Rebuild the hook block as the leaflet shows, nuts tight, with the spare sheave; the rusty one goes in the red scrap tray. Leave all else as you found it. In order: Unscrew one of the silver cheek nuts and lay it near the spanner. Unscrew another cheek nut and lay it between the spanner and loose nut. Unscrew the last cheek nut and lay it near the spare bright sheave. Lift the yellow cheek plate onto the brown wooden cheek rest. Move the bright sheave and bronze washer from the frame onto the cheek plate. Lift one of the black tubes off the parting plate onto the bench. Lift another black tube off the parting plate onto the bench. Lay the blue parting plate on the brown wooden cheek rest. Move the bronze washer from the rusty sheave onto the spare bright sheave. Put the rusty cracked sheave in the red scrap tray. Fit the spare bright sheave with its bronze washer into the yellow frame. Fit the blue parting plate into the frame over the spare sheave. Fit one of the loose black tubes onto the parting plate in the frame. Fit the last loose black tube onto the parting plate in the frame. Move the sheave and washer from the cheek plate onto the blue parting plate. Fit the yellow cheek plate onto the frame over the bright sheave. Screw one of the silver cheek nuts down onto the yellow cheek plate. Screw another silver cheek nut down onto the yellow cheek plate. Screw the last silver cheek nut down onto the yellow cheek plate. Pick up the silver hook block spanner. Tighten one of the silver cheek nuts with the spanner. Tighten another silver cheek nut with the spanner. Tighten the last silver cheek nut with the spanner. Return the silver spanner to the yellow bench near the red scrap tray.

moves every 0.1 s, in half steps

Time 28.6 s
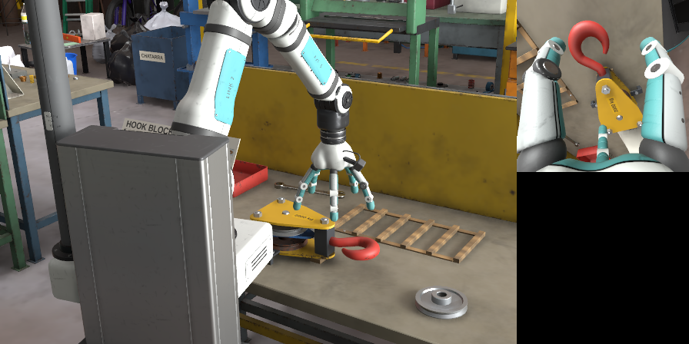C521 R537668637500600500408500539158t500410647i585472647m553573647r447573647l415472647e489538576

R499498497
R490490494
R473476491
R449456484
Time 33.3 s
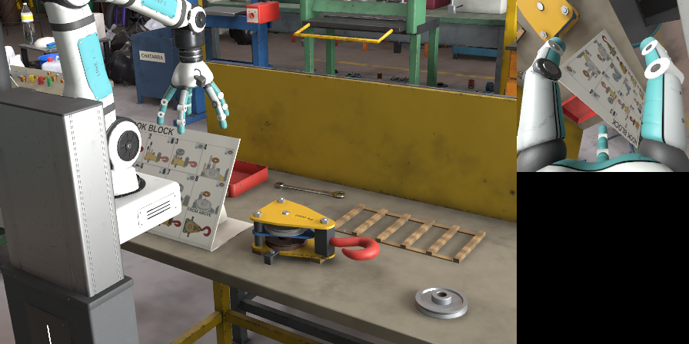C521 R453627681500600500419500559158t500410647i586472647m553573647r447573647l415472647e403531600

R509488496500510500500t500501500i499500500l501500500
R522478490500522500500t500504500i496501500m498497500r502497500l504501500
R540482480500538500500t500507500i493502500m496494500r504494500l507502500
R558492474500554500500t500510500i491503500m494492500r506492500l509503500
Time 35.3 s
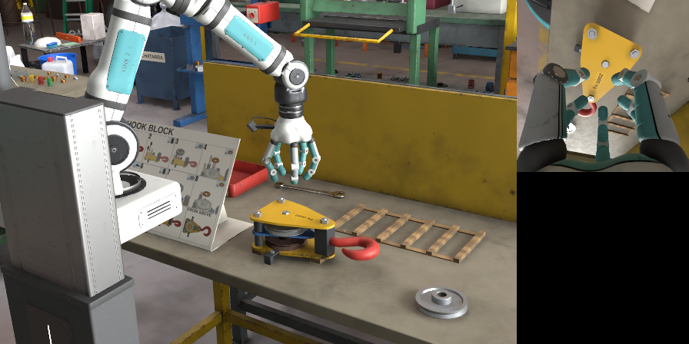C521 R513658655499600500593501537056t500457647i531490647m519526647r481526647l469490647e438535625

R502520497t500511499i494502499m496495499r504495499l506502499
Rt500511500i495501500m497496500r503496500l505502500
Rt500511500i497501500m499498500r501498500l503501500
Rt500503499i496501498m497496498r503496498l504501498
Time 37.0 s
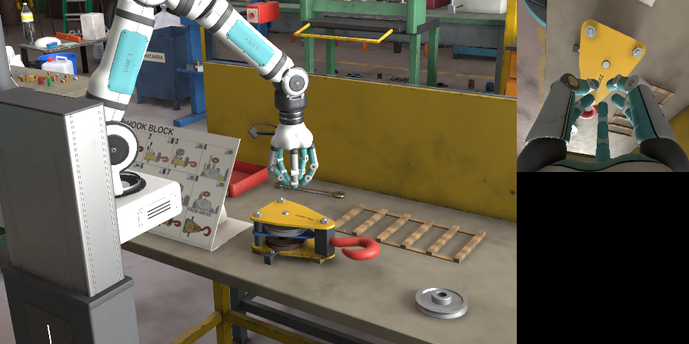C521 R514661655500600500594500534030t500476646i522493647m513518646r486518646l478493647e439535625

R507504492502540501500
R512508488500566500500
R515508486500586500500
R517508482500600500500
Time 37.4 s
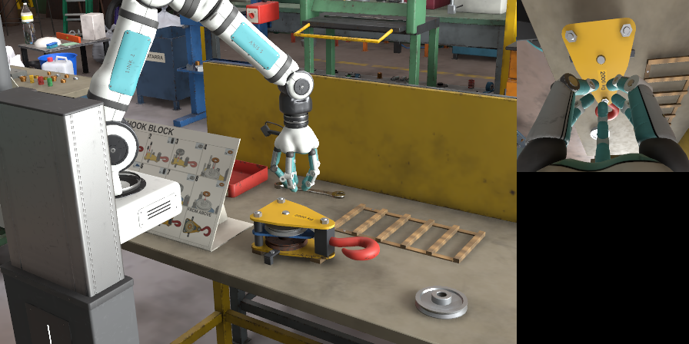C521 R517663653500600500598500481030t500476646i522493647m513518646r487518646l478493647e442536625

R519510481500608500500
R520512479500610500500
R520512482500610500500
R520512482500612500500
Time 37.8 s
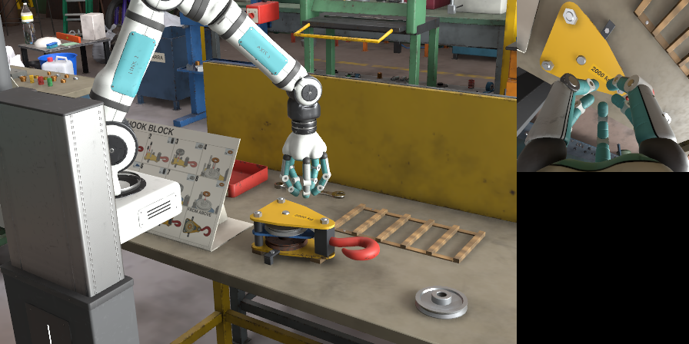C521 R521665649499600500553501415030t500476646i522493647m513518646r487518646l478493647e446538625

R519512481498612499500
R519510481498610499500
R519510481500610500500
R519510481501610498500
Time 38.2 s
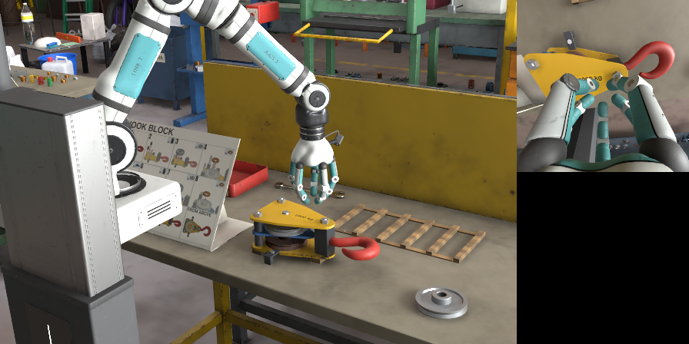C521 R525668645499600500474500404030t500476646i522493647m513518646r487518646l478493647e450539624

R517512482500610500500
R517510482500602500500
R516508484498588499500
R509506489498566499500
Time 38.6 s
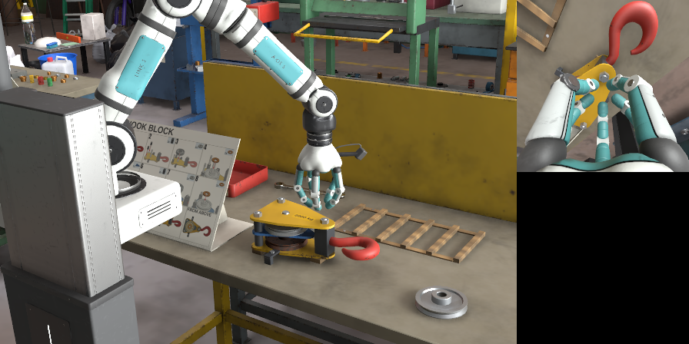C521 R529671642500600500417500444030t500476646i522493647m513518646r486518646l478493647e454541624

R506504494500544500500
R503500495501522498500
hold
hold
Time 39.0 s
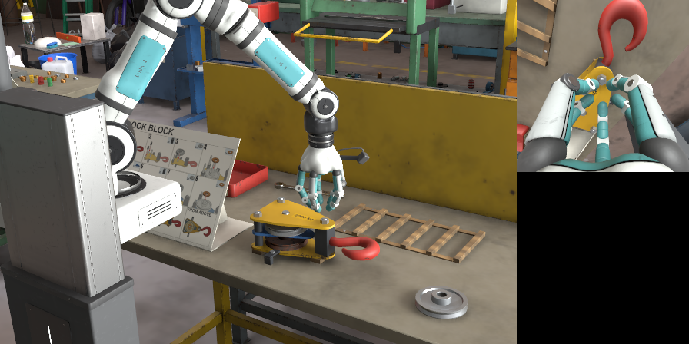C521 R530671641500600500410500456030t500476646i522493647m513518646r486518646l478493647e455542624

R498498499500500500500
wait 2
R504514500500502500500
R511528502500504500500
R506530501
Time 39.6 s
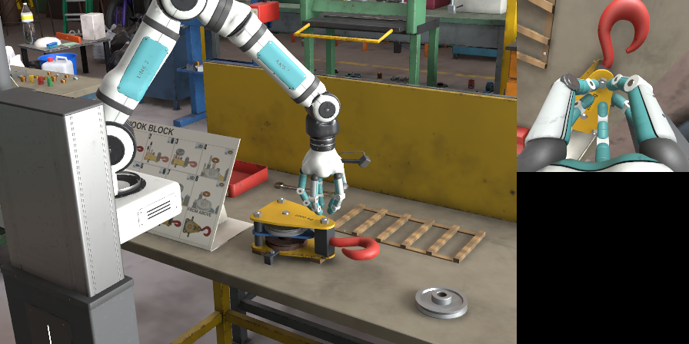C521 R531674641500600500409500458030t500476646i522493647m513518646r486518646l478493647e458543624

R500522500
R498512499
hold
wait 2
R497500498
